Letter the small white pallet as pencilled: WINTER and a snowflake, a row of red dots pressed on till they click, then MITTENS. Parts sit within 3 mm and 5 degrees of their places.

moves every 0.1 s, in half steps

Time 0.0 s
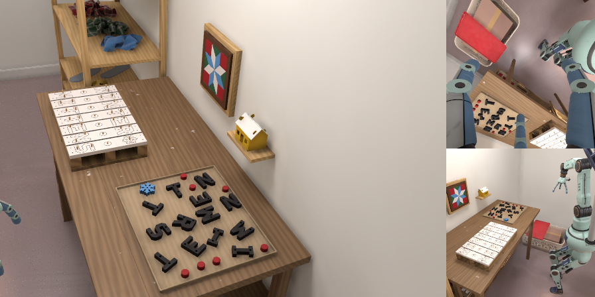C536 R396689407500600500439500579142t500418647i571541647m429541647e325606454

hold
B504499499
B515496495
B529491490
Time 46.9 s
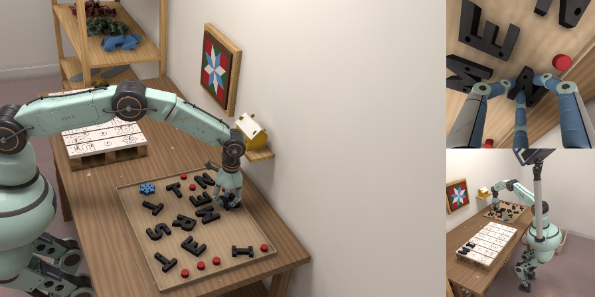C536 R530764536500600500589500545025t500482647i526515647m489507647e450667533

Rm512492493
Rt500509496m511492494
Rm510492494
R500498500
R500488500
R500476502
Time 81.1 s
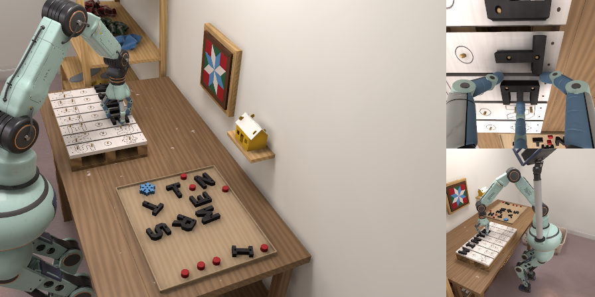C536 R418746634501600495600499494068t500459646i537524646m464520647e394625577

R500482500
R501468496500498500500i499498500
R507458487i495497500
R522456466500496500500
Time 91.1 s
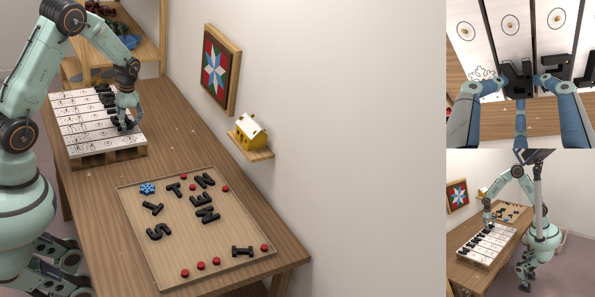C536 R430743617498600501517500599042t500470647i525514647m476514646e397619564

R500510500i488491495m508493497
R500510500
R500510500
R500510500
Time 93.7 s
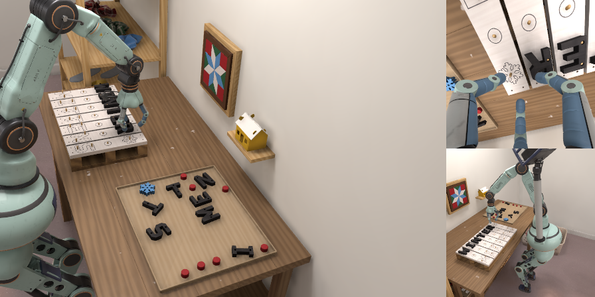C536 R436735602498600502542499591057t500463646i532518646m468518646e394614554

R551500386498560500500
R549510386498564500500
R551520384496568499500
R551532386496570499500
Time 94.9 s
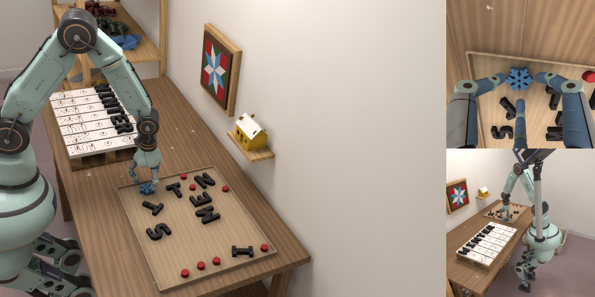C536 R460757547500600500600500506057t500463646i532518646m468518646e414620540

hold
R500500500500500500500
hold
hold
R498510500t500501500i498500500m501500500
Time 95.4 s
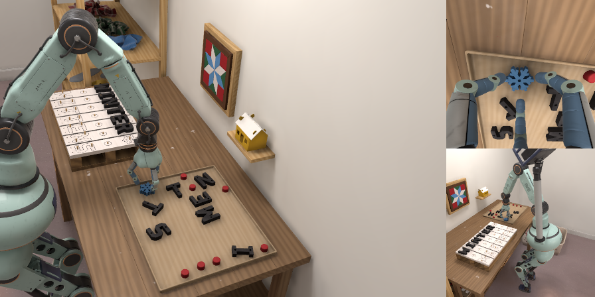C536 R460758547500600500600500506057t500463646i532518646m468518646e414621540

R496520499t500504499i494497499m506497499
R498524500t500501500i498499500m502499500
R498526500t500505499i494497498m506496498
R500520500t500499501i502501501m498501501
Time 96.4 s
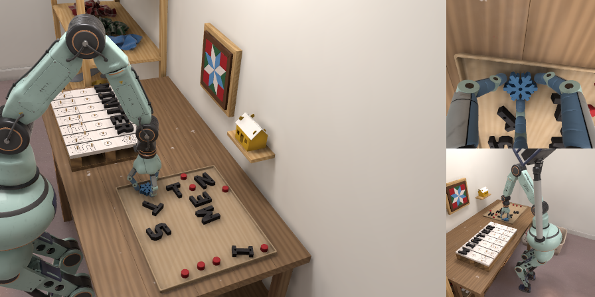C536 R459764547500600500600500506054t500465647i530517647m470517647e419624541

hold
Rt500505500i495497500
Rt500505500i495497500m505497500
Rt500505500i495497500m505497500
Rt500502499i496498499m504498499
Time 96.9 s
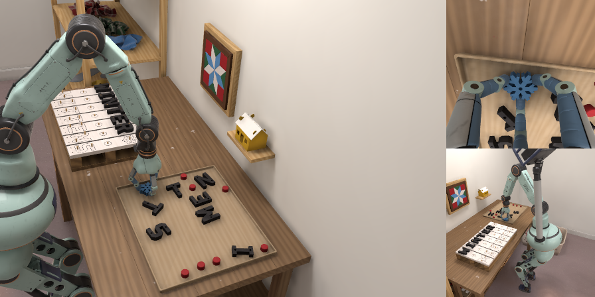C536 R460764547500600500600500506042t500471647i525514648m475514647e419624541

Rt500505498i492496497m508496497
Rt500509496i488493494m512493494
hold
Rm511494495
hold
Ri489494496
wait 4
R500498500
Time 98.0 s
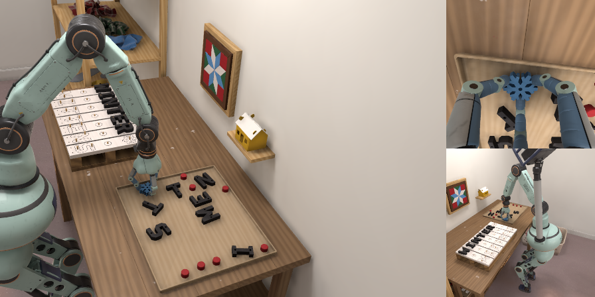C536 R460764547500600500600500506040t500472646i524514646m476514646e419624541

R500490500
R500476502
R496456507
R490440518500502500500
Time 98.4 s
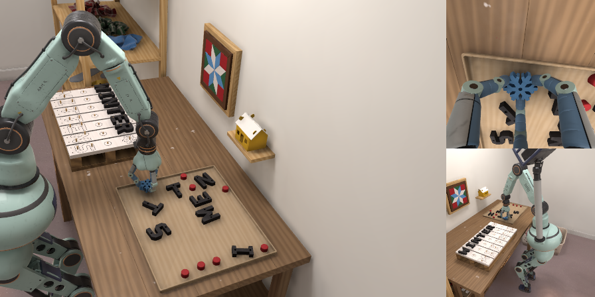C536 R459759548500600500600500506040t500472646i524514646m476514646e415621541

R476432544500504500500
R465432570500504500500
R459436587500506500500
R455444595500508502500
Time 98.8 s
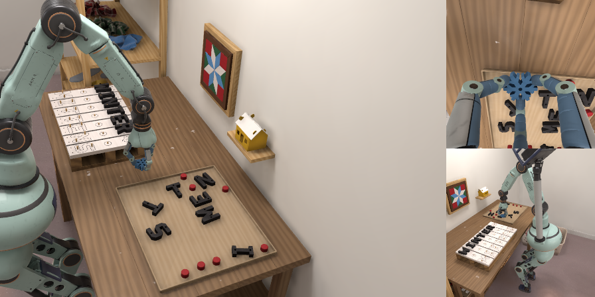C536 R453744562501600500600499503040t500472646i524514646m476514646e401613543

R452454600502506502500
R451462604502506500500
R451476604502508500500
R452492602502506502500
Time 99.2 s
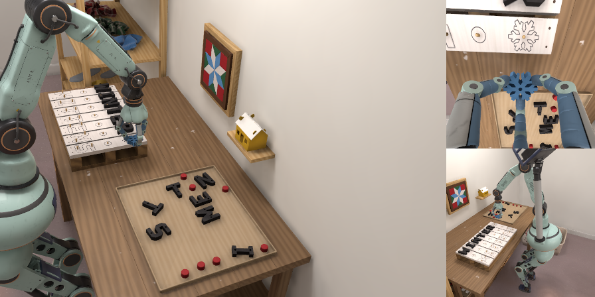C536 R442735584501600500600499497040t500472646i524514646m476514646e393611546

R461510588502504502500
R469524569502504502500
R482528539
R493524515
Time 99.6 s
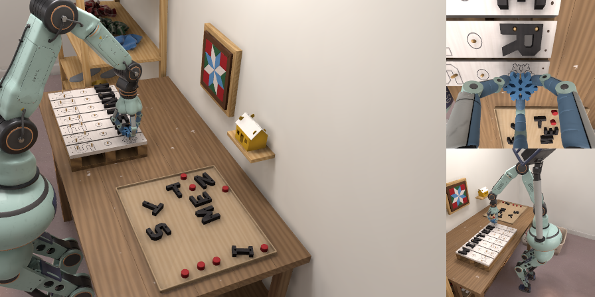C536 R435739599500600500600500495040t500472646i524514646m476514646e395614554

R499514504
hold
hold
R500500500
R500502500
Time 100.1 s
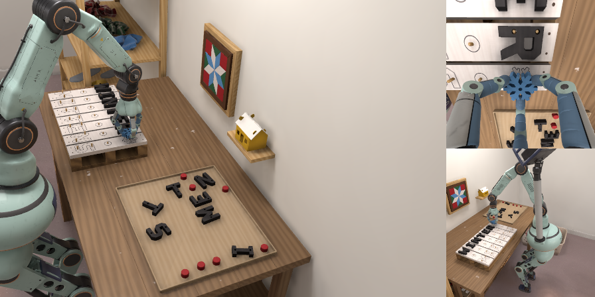C536 R435741599500600500600500495040t500472646i524514646m476514646e396614555

R500506500
R502508500
R502510500
R500510500
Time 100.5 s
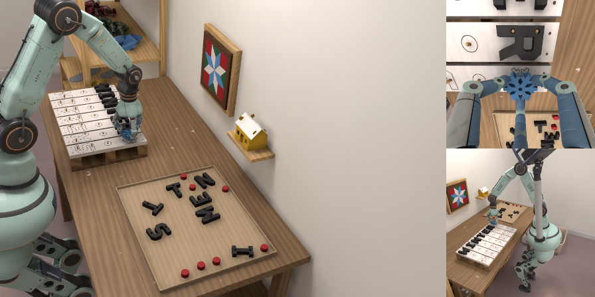C536 R435743599500600500600500495040t500472646i524514646m476514646e397615556

R500510500
R500508500
R500508500
R500510500
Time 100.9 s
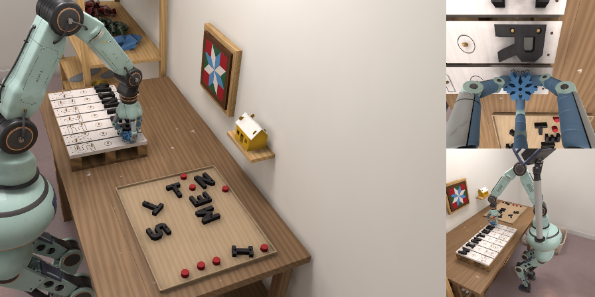C536 R435745599500600500600500495040t500472646i524514646m476514646e397616556

R500510500
R500508500
R500506500
hold
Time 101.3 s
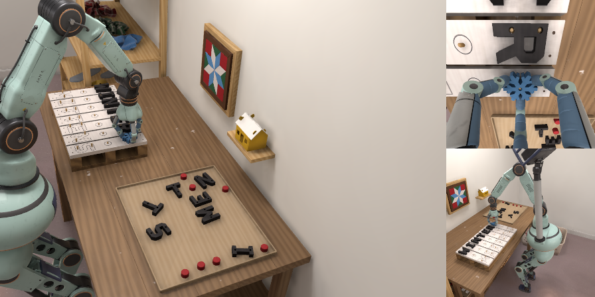C536 R435746599500600500600500495040t500472646i524514646m476514646e398617557

hold
Rt500506498i492495497m508496497
Rt500502499i497498499m503498499
Rt500499500i501501500m499500500
Rt500497500i503502500m497502500
Rt500497500
Ri502501500
Ri502501500m498501500
Rt500499500
R500498500i501501500m499501500
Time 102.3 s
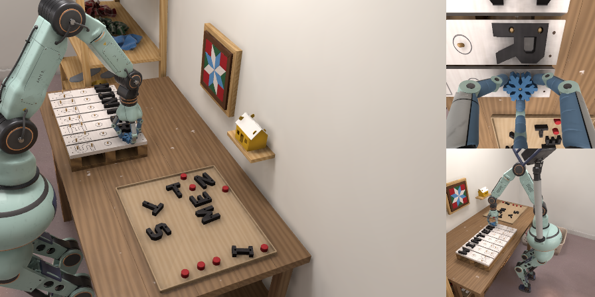C536 R435747599500600500600500495049t500467646i528516647m472516646e398617557

R500486500
R500472498
R504456491
R513450478500498500500
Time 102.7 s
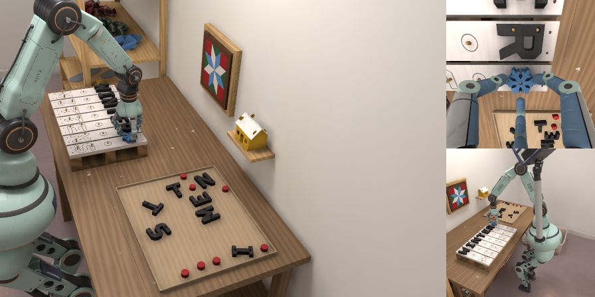C536 R436741599500600500600500495050t500467646i529517647m471517646e396614554

R529460451500496500500
R545478422500496500500
R557496402500494500500
R562506392500492500500
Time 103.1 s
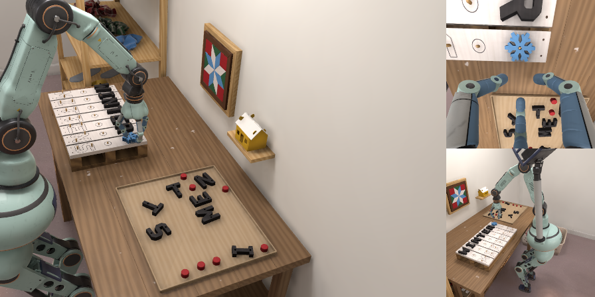C536 R445735583500600501600500498050t500467646i529517647m471517646e394611546

R565512387498492500500
R565516387498492500500
R567518387498492500500
R566518389498490498500
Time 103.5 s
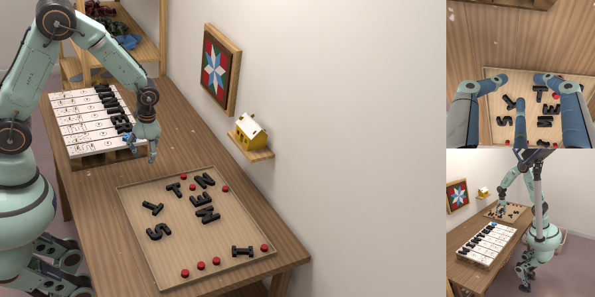C536 R459738558499600501600501505050t500467646i529517647m471517646e401613540

R564518389498490498500
R565518387498490498500
R564518389498490500500
R567520387498490500500
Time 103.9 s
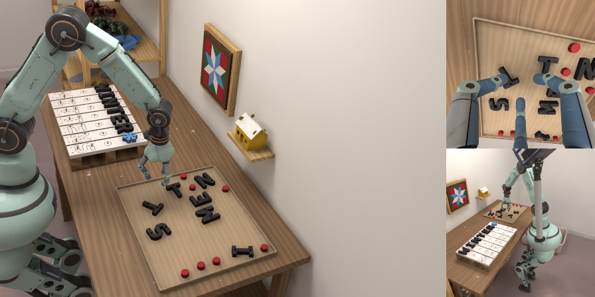C536 R473742534499600501599501512050t500467646i529517647m471517646e411618533

R567520385498490498500
R564518389496490497500
R565518387496490497500
R567518387498490498500
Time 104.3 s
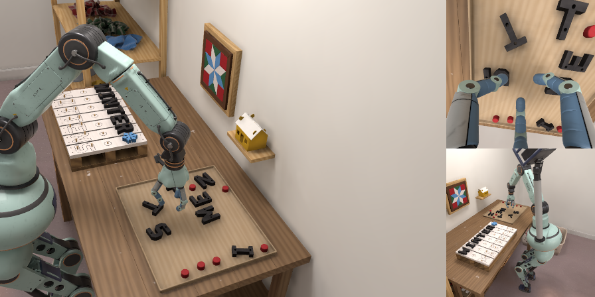C536 R487746508500600501598500520050t500467646i529517647m471517646e423626523

R566518389498492500500
R564520391498492500500
R565520387498492498500
R563522393498492498500
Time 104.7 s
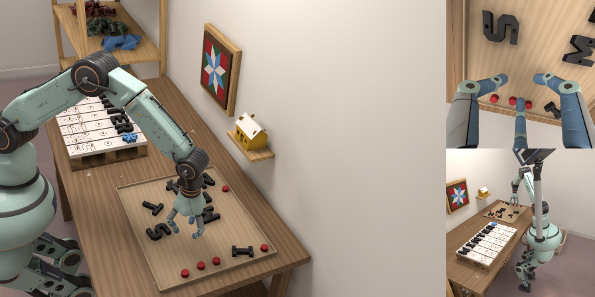C536 R501750484500600501597500526050t500467646i529517647m471517646e433639510

R557526406
R545528424498496498500
R528526453
R515524477
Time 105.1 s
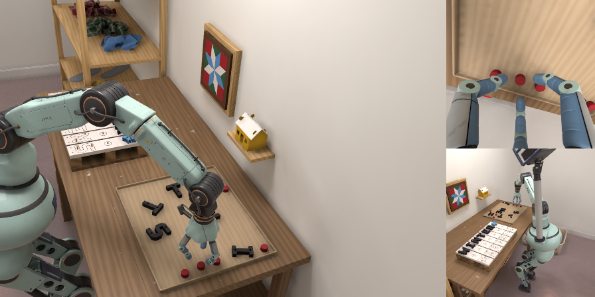C536 R510755467500600500596500530050t500467646i529517647m471517646e440653500

R506514491
R502504498500500500500
hold
hold
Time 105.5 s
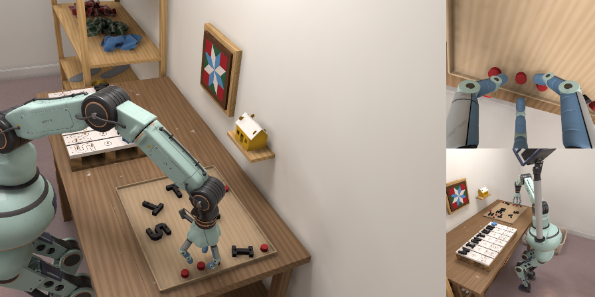C536 R511757466500600500596500530050t500467646i529517647m471517646e441655499

R500504500t500504500i496497500m504498500
R500508500
R500510502t500504500i496498500m504498500
R502508502t500504500i496498500m504498500
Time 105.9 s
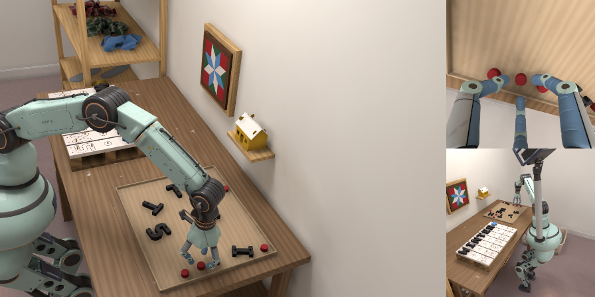C536 R511759466500600500596500530042t500471646i525514647m475515646e441655499

R502508502t500504500i496498500m504498500
R500510500t500504500m504498500
R500516500i496498499m503498499
R500522500i499499500m501499500
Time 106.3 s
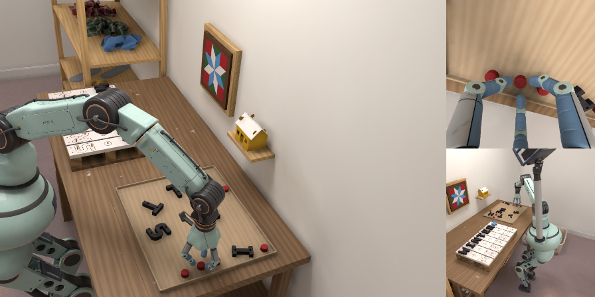C536 R511761466500600500596500530033t500475646i521512646m479513646e442657499

R500520500t500502500i496498499m503498499
R500514500t500499500i501500500m499500500
Rt500500501m500500501
R500502500
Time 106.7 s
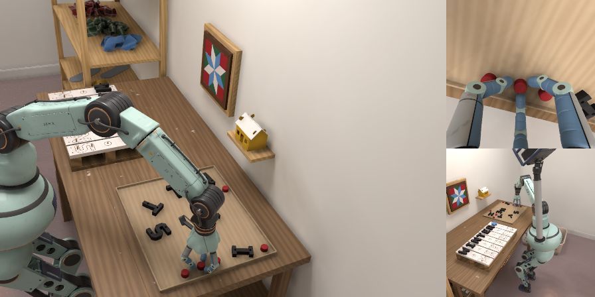C536 R511764466500600500596500530032t500476646i520511646m480512646e442659498

hold
hold
Rt500506500i496498501m505497500
hold
Rt500507499i496498500m505497499
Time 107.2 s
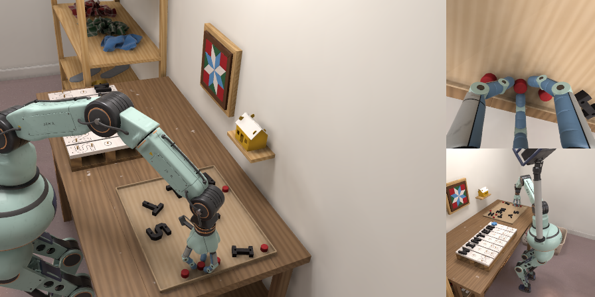C536 R511764466500600500596500530025t500480647i519511647m482510647e442659498

Rt500506499i495497499m505497499
Rt500506500i495497500m505497500
Rt500502499i497498499m503498499
Rt500505497i493496496m507496496
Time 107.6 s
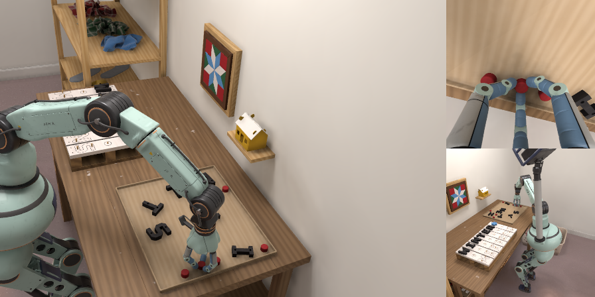C536 R511764466500600500596500530020t500483648i517510648m485509648e442658498

Rt500508495i488494493m511494493
Ri488494494
Rt500508496
Ri489494495
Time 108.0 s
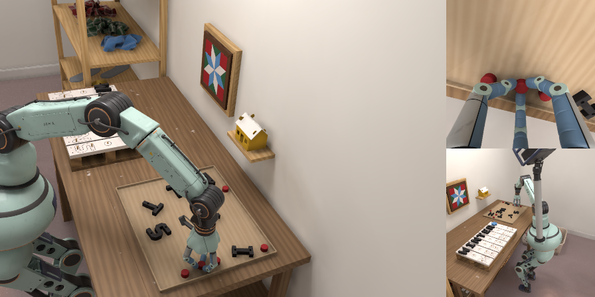C536 R511764466500600500596500530018t500484646i516509646m485508646e442659498

hold
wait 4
R500498500
R500488500
R500476502500498500500
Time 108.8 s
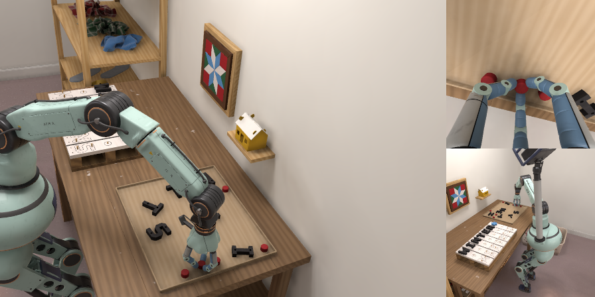C536 R511763466500600500596500530018t500484646i516509647m485508646e442658498

R494460509
R484450519500498500500
R466452544500496500500
R448460571500496500500
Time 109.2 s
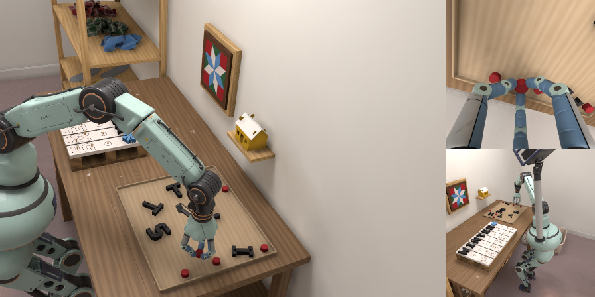C536 R507754471501600500595499532018t500484646i516509647m485508646e438648502

R434468588500494502500
R426476597500494502500
R426482601500492502500
R426484599500492502500
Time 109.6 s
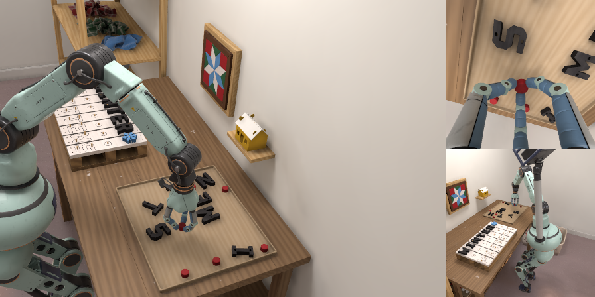C536 R492748492501600499593500536018t500484646i516509647m485508646e427631515

R426486597502492500500
R426486599502490500500
R426484601502490502500
R428484597502492502500
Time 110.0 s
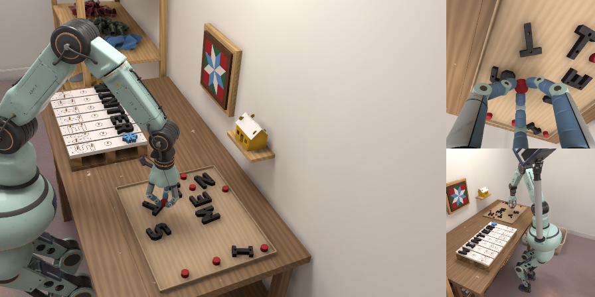C536 R476745514501600500590499543018t500484646i516509647m485508646e415620526

R426484599502492502500i489493495
R426484599500490502500
R428484597500490502500
R426484599502490502500
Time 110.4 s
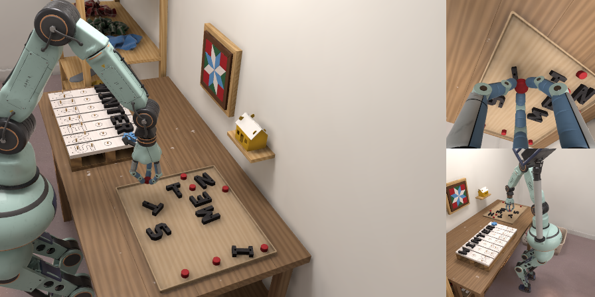C536 R460741535500600499587500549018t500484646i516509647m485508646e402612535

R428484597502490500500
R428484599502490500500
R426484601502490502500
R428486597502490502500
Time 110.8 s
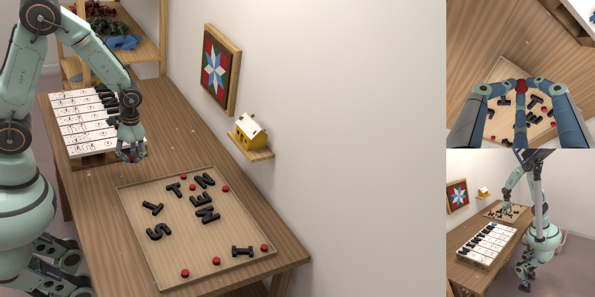C536 R443737557501600499583500555018t500484646i516509647m485508646e390608538

R428490597502492502500
R428492599502492502500
R425496603502492502500
R428500601502492500500
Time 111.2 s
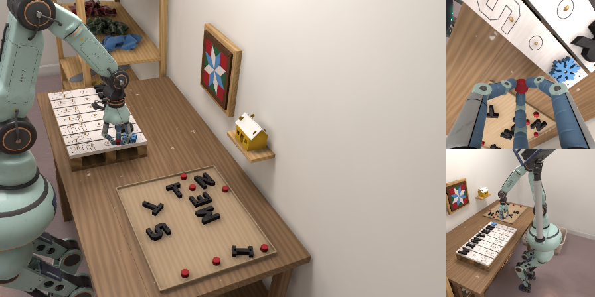C536 R427736579501600499580500561018t500484646i516509647m485508646e384607541

R430506600502492500500
R431510596502494502500
R441518586502496502500
R455526566502496502500
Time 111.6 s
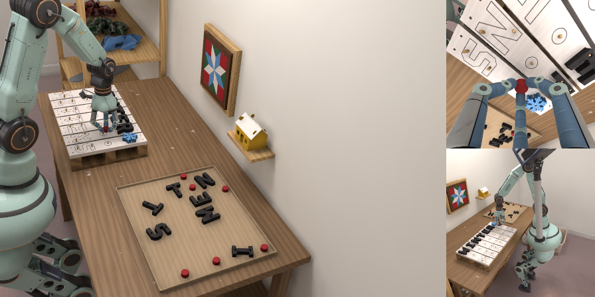C536 R412738599501600499577500564018t500484646i516509647m485508646e385609549

R473526541
R488524520502498500500
R497514505
hold
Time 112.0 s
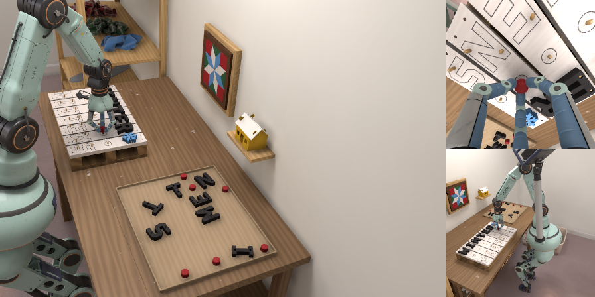C536 R408743605501600499575500566018t500484646i516509647m485508646e386611555

hold
hold
R502504500
R502508500
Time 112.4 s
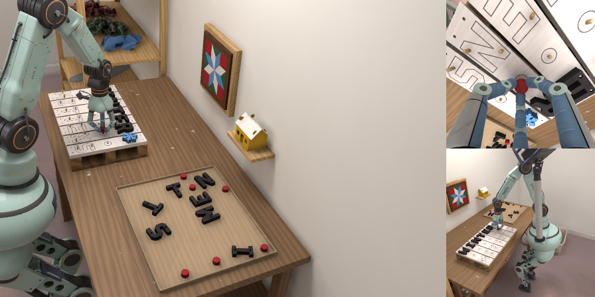C536 R408743605500600500575500566018t500484646i516509647m485508646e387611556

R502510502
R500510500
R500510500
R500510500i488493494
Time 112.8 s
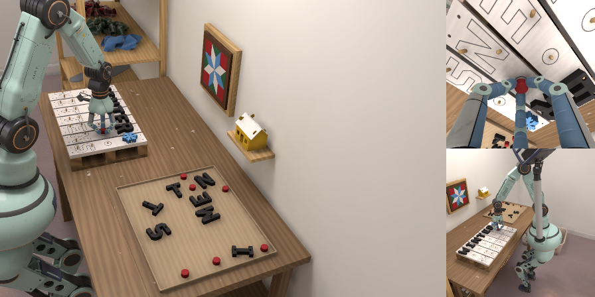C536 R408745605500600500575500566018t500484646i516509647m485508646e388612557

hold
hold
hold
Rt500504499i494497497m505497498
Rt500499500i499500500m501500500
